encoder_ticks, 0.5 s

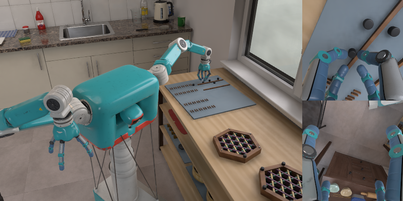R joints 169 108 -129 110 120 -115 -1, 303 -446 345, 0 0 -100, 83 56 0, 126, tips 0 -73 123, 72 0 123, 0 72 123, -72 0 123. L joints 95 130 -147 52 -42 65 -26, 2 837 50, 1 1 -100, 61 79 1, 25, tips 0 19 123, 20 0 124, 0 -19 124, -19 0 123. Torso joints 316. Base. Camera 1016 -770 974, -60 61 -51, 73 69 -3
3969,3277,585,3301,3414,739,2038,126,0,-73,123,72,0,123,0,72,123,-72,0,123,3127,3523,378,2644,1570,2784,1753,25,0,19,123,20,0,124,0,-19,124,-19,0,123,316,0,0,2048

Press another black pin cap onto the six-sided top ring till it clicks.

3970,3277,586,3302,3415,738,2039,126,0,-73,123,72,0,123,0,72,123,-72,0,123,3256,3575,395,2621,1422,2832,1782,25,0,19,124,20,0,124,0,-19,124,-20,0,123,316,0,0,2048
